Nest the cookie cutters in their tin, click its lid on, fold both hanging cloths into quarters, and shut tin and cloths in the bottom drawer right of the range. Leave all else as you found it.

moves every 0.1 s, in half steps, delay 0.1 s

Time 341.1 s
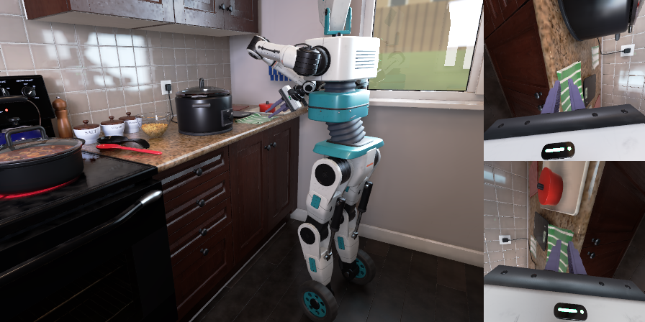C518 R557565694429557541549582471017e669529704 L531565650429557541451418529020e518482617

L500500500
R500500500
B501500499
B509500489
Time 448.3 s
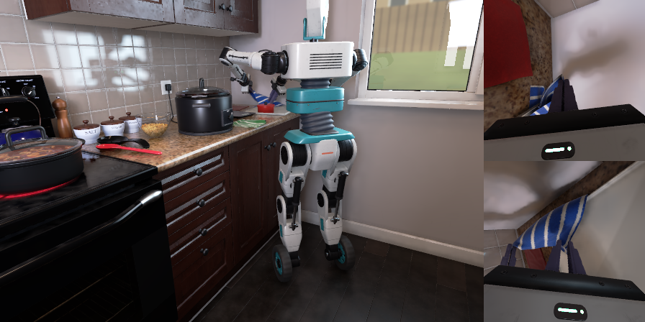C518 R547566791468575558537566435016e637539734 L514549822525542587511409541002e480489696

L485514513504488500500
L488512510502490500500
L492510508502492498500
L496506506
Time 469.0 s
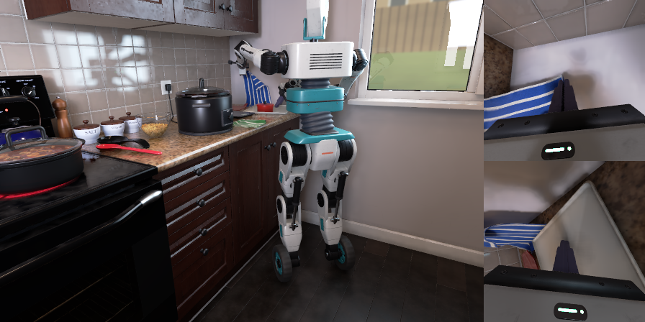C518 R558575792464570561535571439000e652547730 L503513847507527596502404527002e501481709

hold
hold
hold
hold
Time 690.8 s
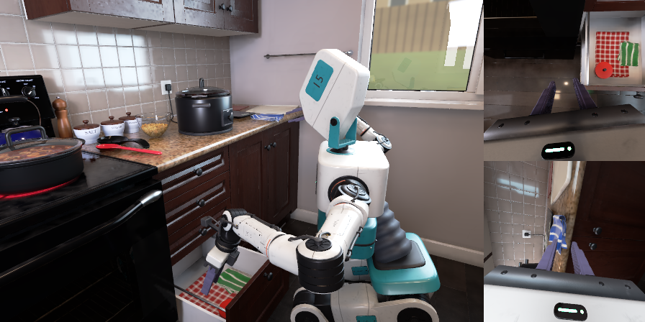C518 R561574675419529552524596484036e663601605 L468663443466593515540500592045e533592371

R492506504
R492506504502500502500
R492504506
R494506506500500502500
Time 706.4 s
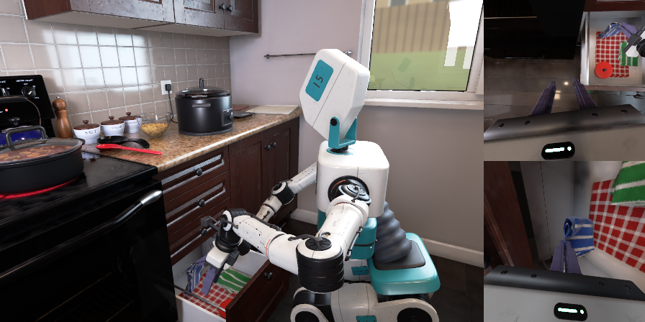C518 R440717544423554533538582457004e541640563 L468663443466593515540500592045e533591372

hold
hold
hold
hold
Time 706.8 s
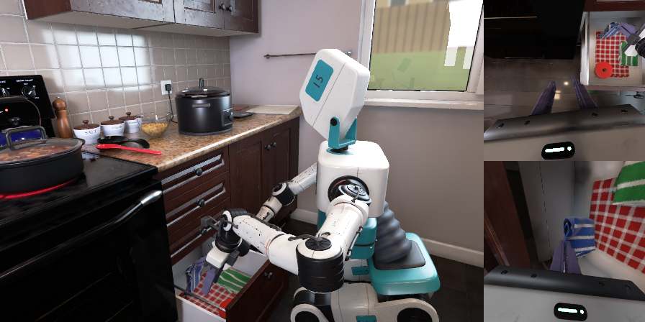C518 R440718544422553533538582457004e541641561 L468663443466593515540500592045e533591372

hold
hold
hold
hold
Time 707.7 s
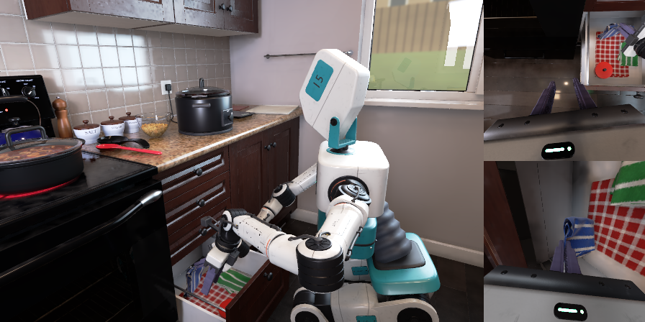C518 R440721544423554533539581457004e542642558 L468663443466593515540500592045e533591371

R516522489496496494500
R523522487496496492500
R525520487496496492500
R522518489494496492500
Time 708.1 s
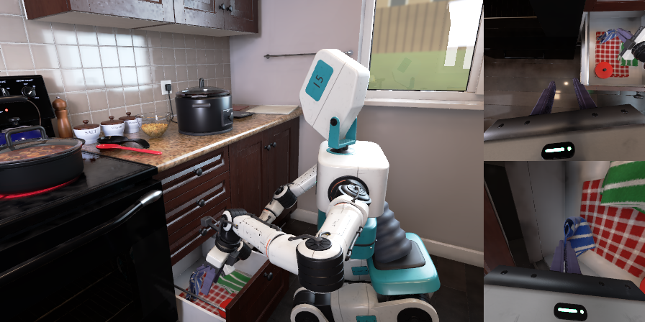C518 R444726542425559529544578456004e543643560 L468663443466593515540500592045e533591371

R518516489494496490500e497494516
R518516489494496490500
R518516489494496492500
R520518489494498492500
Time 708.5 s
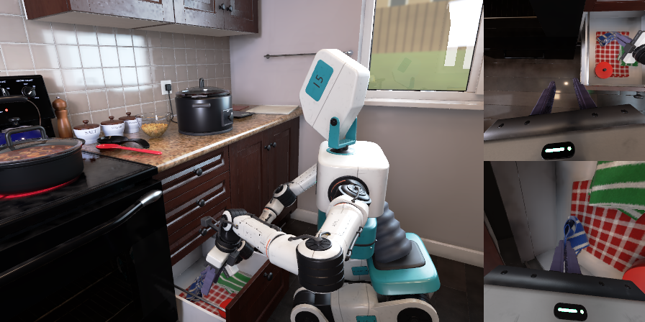C518 R448730539428565524551573454004e543643564 L468663443466593515540500592045e533591371

R520518489494498490500
R518518489494496490500
R516520489494496492500
R518520489494496492500
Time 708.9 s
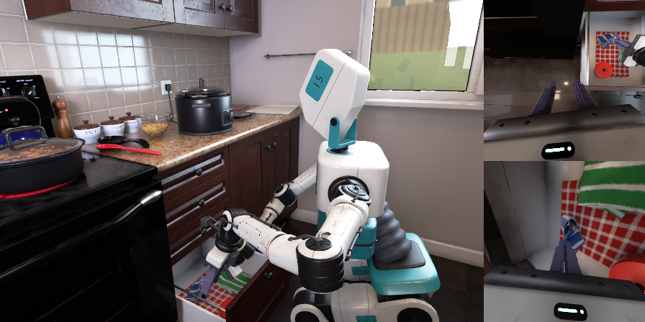C518 R452733537432570521556568453004e544643565 L468663443466593515540500592045e533591371

R518520489494496492500
R516520489492496490500
R516520491492496490500
R518522491494496492500
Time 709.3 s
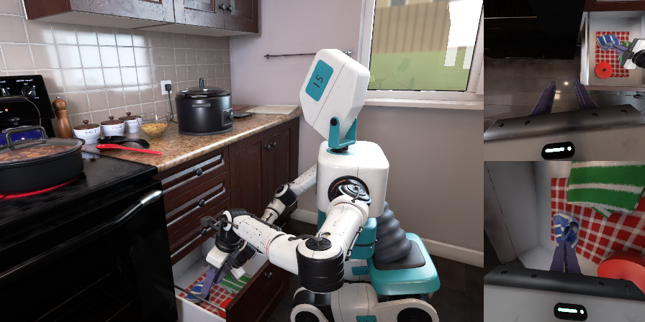C518 R456738534436575515562562452004e545644566 L468663443466593515540500592045e533591371

R518524491494498492500
R516522491494498490500
R516522489494496490500
R518524489494496490500
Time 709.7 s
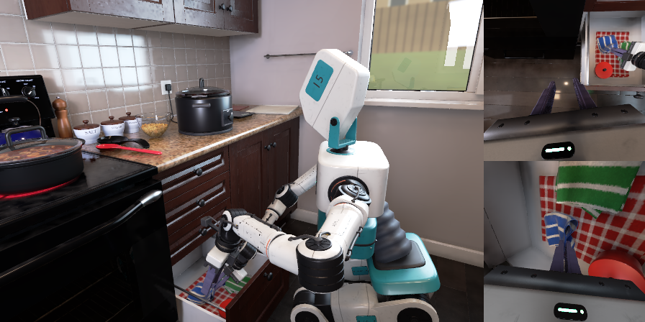C518 R460743532442581510568555450004e546646566 L468663443466593515540500592045e533591371

R516524491494498490500
R514520491496498492500
R512516492496498492500
R510512494
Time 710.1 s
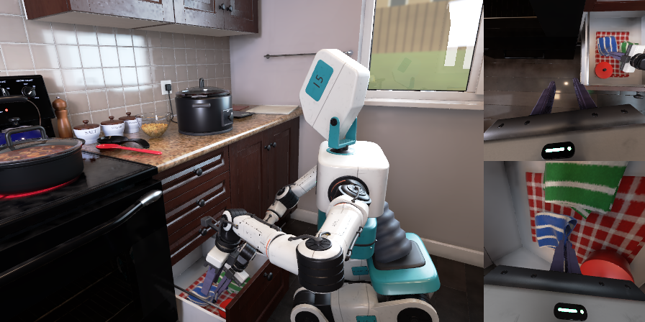C518 R464748530447585506572548450004e546647564 L468663443466593515540500592045e533591371

R508508496498500496500
hold
R500502498
hold
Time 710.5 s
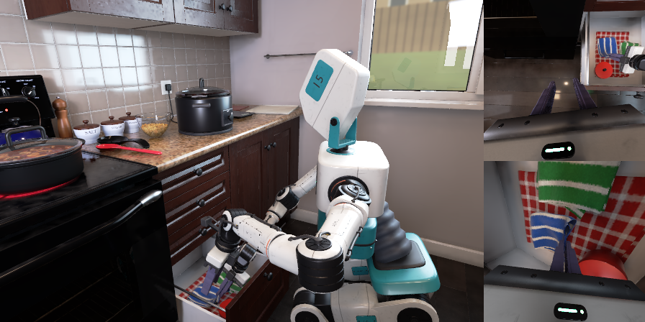C518 R465750529449586505573546450004e547647563 L468663443466593515540500592045e533591371

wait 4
R500500502500500500540
hold
hold
hold
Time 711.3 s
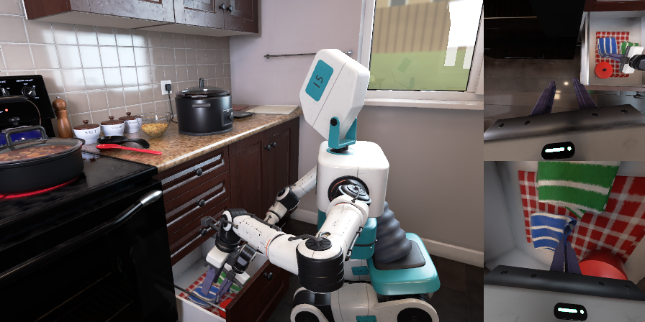C518 R465750529449586505573546450011e547647563 L468663443466593515540500592045e533591371

hold
hold
hold
hold
R510484498e495490524
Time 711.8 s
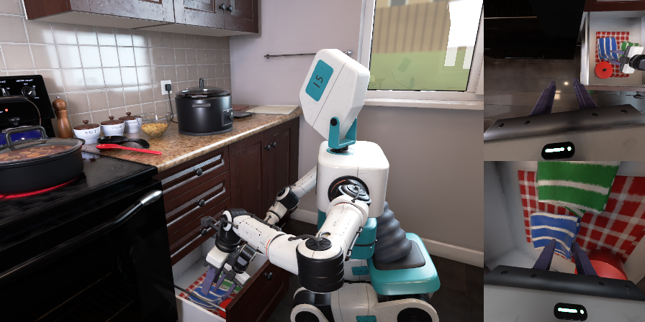C518 R465750529449586505573546450044e547647563 L468663443466593515540500592045e533591371

R520466499e494482546
R526448499498502498500
R526434499496504498500
R524422503494508498500
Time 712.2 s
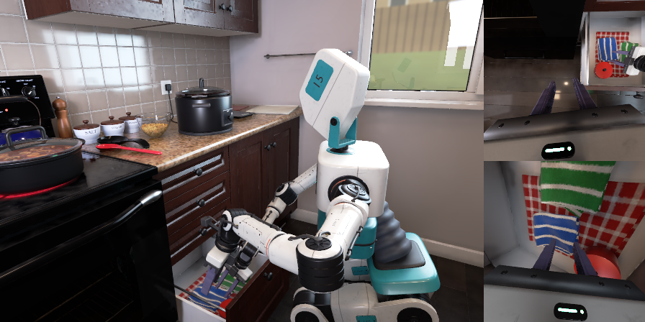C518 R470741529450586504573545448044e546642575 L468663443466593515540500592045e533591371

R520414505492514496500
R516410505490516494500e492462548
R516412505490516494516e490460542
R516412505490516494500
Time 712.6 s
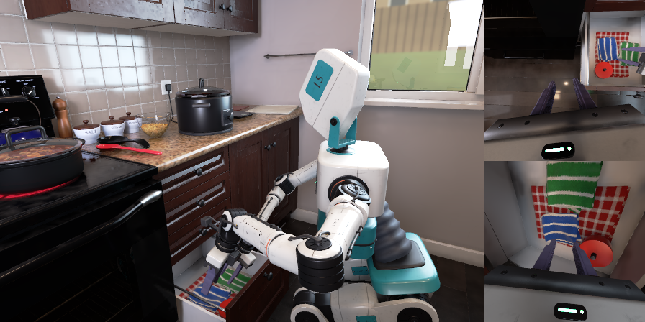C518 R474721530453588504568539439044e545635587 L468664443466593515540500592045e533592371

R518414503488518494500
R522426499486520493500
R526436495484522491500
R532444491484526491500
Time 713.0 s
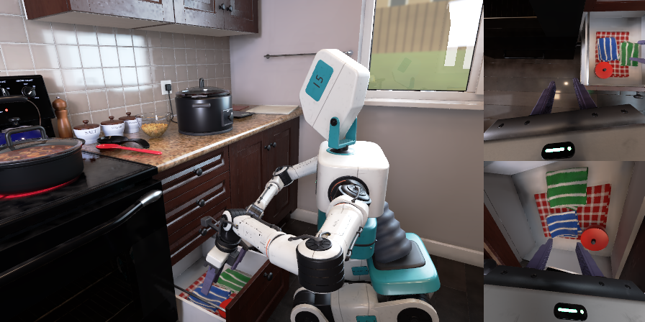C518 R478705530456590502562531428060e545631592 L468663443466593515540500592045e533592371

R534448489484526491500
R535452487484526491500e502490510
R535452487482526491500e502490510
R534452489482526491500
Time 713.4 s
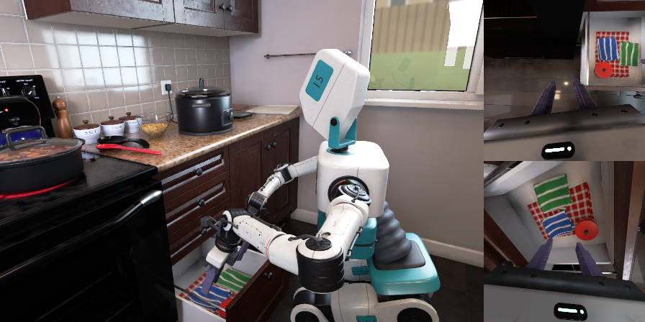C518 R486693528462592498547518414060e546629595 L468663443466593515540500592045e533591371

R534452489484526489500
R537456485484526489500
R537462485482526491500
R537478485482526491500
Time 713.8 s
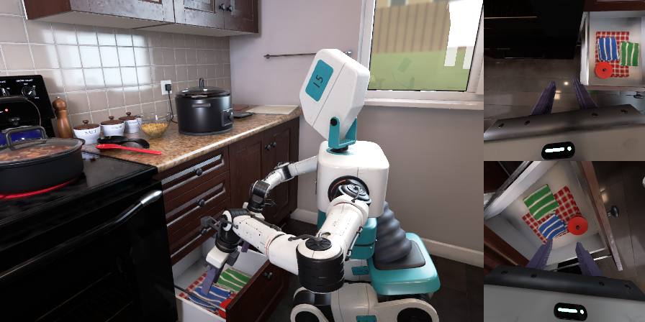C518 R493682525467594493529503404060e547628597 L468663443466593515540500592045e533591371

R535494483484524491500
R537504483484524491500
R537510481482526491500
R537514481482526491500
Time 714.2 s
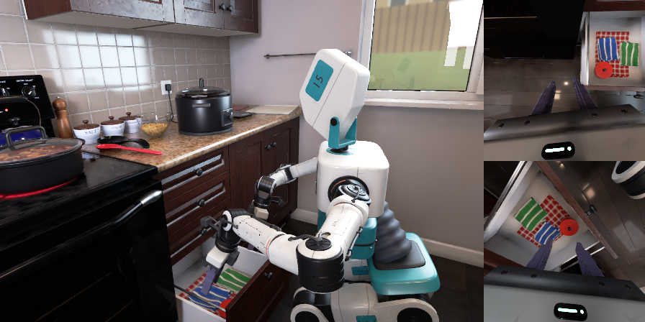C518 R503680521472595486507487401060e551633598 L468663443466593515540500592045e533591371

R537514481482526493500
R537512481482526493500e522522505
R537512481484526491500
R537512481484524491500
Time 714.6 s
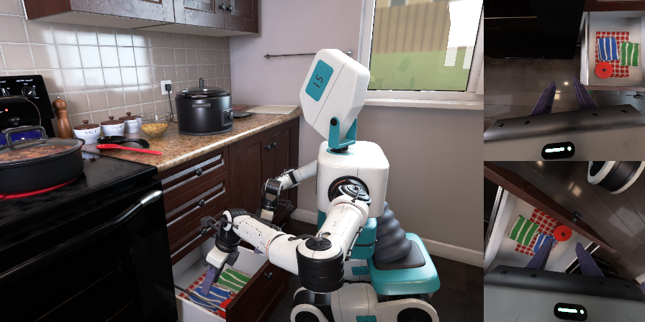C518 R510683517473594479488475404060e555638598 L468663443466593515540500592045e533592371

R537512481482524491500
R537512481482526491500
R537512481482526491500
R533512483484522493500
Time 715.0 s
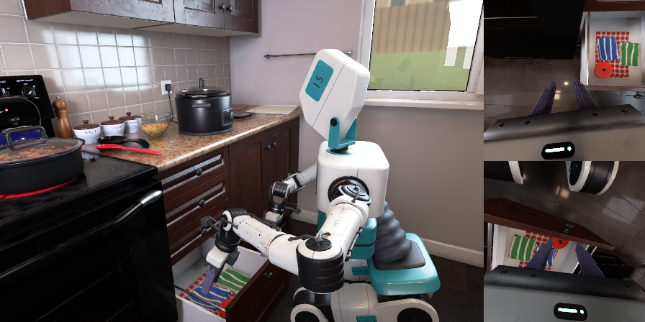C518 R518685513474593472468465412060e561644599 L468663443466593515540500592045e533592371

R527510485488518494500
R520506489490514496500
R514504493492510498500
R508502496496506498500
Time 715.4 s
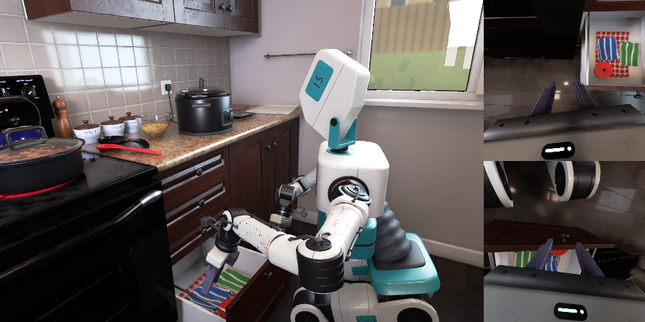C518 R524687509474591467454458422060e568649599 L468663443466593515540500592045e533592371

hold
hold
R498508498
R494518494
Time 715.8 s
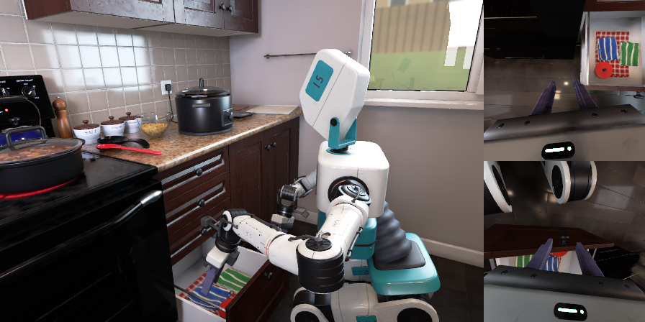C518 R525688509474590466451457424060e569650598 L468663443466593515540500592045e533592371

R492526490
R492532488
R492536488
R491538486
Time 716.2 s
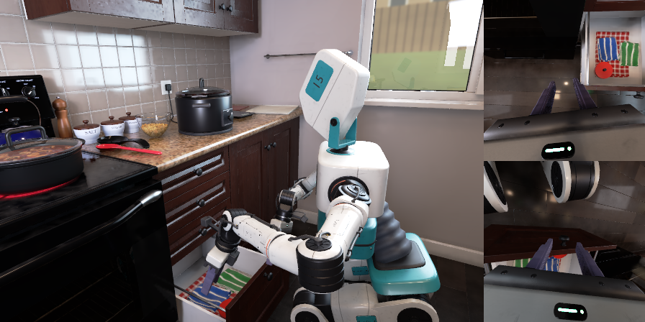C518 R524694507474591466451458424060e570652596 L468663443466593515540500592045e533592371

R491538486
R491538486e498506488
R490534488
R490528490
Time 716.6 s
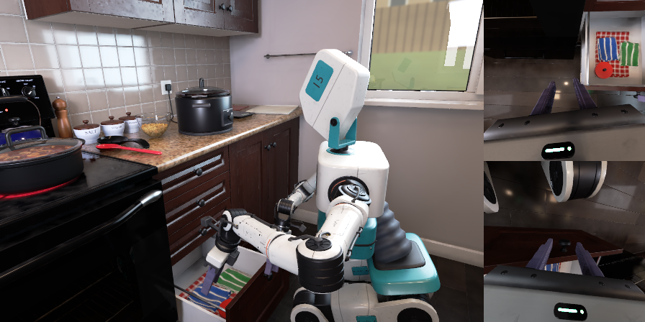C518 R522702504474591466451458424060e570654594 L468663443466593515540500592045e533592371

R496522492
R496516494
R498508496500500500500
hold
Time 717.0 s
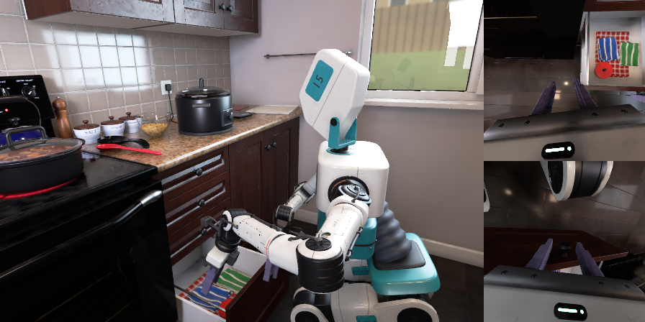C518 R520707502474590466451458424060e570655592 L468663443466593515540500592045e533592371

hold
R500500500500500500460
R500500500500500500460
R500500500500500500460
hold
R500500500500500500460
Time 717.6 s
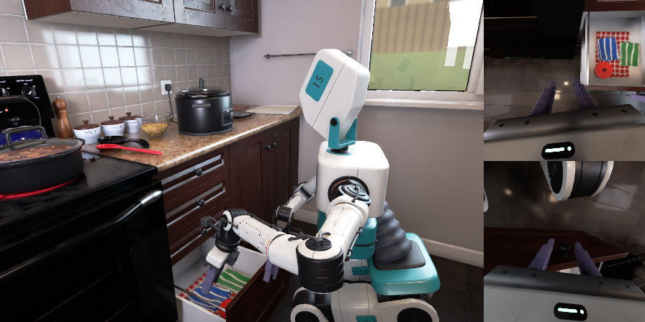C518 R520707502474591466451458424043e570655592 L468663443466593515540500592045e533592371

R500500502502500500490
R500500502502500500490
R500500502500500500490
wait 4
R496500504502500500500
R490500510
R479500517504502504500
R467500525506504506500
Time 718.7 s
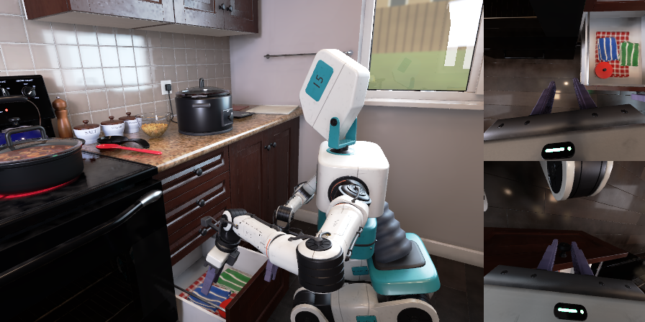C518 R520707502474590466451458424034e570655592 L468663443466593515540500592045e534592371

R459500528508506508500
R455500532508506510500
R455500532508506510500
R455500532508506510500
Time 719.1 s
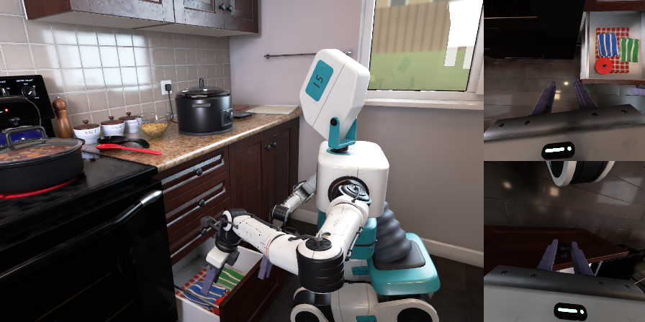C518 R513707506469590470451458424034e569654592 L468663443466593515540500592045e533592371

R457500532508506510500
R457500532508506510500
R455500532508506510500
R455500532508506510500
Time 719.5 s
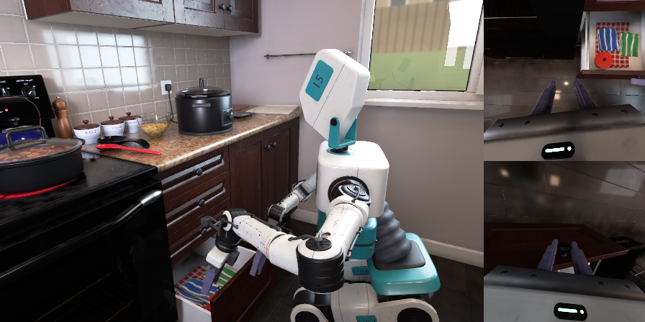C518 R504707512462589475451458424034e568653593 L468663443466593515540500592045e533592371

R457500532508508510500
R457500532510508510500
R455500532510508510500
R455500532508508512500
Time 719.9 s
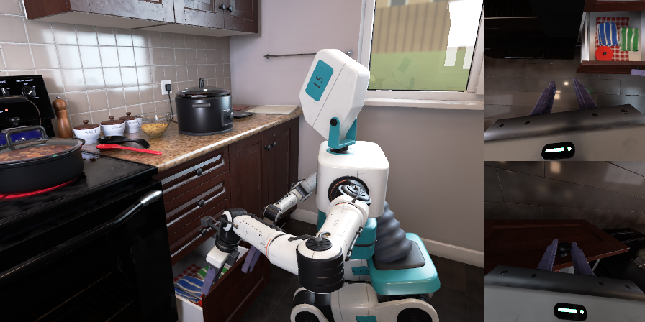C518 R496707517456588480451458424034e567652593 L468663443466593515540500592045e533592371

R457500532508506512500
R457498532508506510500
R455498532508508510500
R455498532510508512500
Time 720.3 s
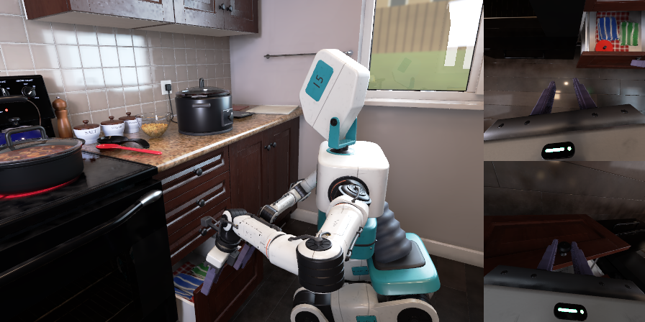C518 R487707523449585486451458424034e566652593 L468663443466593515540500592045e533592371

R457498532508508512500
R457498530508506512500
R457500532508506512500
R457500532508508510500
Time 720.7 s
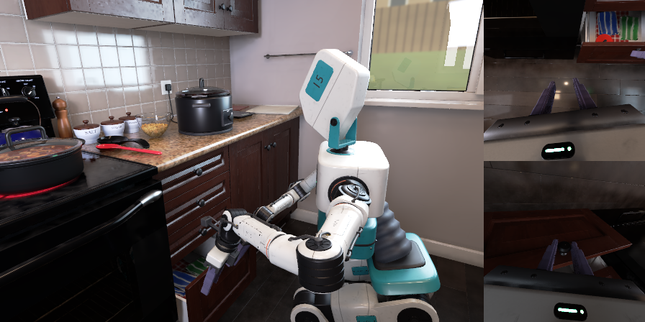C518 R478707529442581493451458424034e565652592 L468663443466593515540500592045e533592371

R457500530508508510500
R457500530508508510500
R459500530508506510500
R459498530508506510500
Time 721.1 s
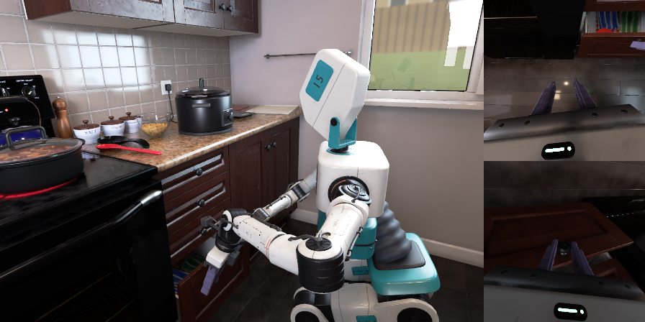C518 R469707535436577499451458424034e563652590 L468663443466593515540500592045e533592372

R459498530508506510500
R457498530508506510500
R459498530508506510500
R465498527506506510500
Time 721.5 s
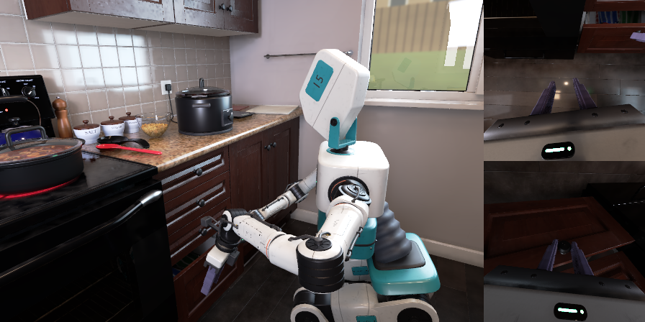C518 R461707540431572505451458423034e561651588 L468663443466593515540500592045e533592371

R473500521506506508500
R479500517504504506500
R485500513
R492500510502502502500
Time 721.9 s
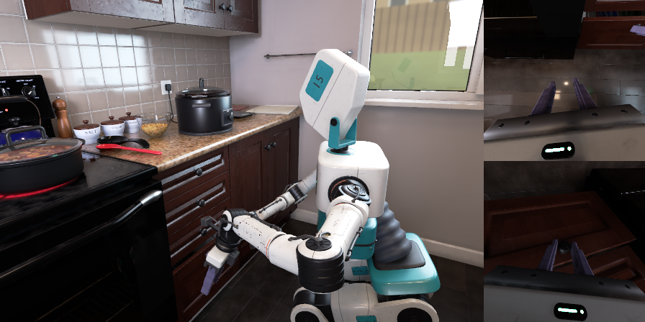C518 R456707543428569508451458424034e560651587 L468663443466593515540500592045e533592371

R496500506
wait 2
R496500508502502502500
R492500510502502504500
R487500514504504506500
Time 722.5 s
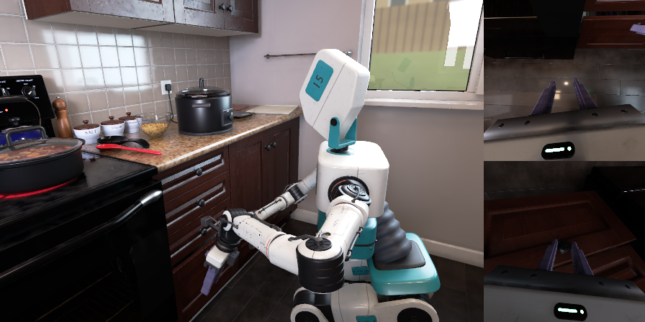C518 R455707544428568509451458424034e560652586 L468663443466593515540500592045e533592371

R485500513
R485500513502504504500
R487500514504504504500
R487500514504504506500
